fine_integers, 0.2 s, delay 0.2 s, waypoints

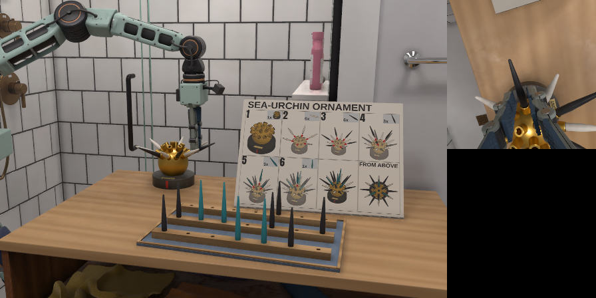R 676 45 125, 2 0 -100, -26 -97 -1, 20. Base. Camera 685 -1342 425, 5 97 -22, 100 -5 0
67648,4471,12466,-31114,4049,-280,1974,0,0,0

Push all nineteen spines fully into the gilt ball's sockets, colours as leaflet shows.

66694,971,17452,-31163,3901,-124,2580,22,15,-6
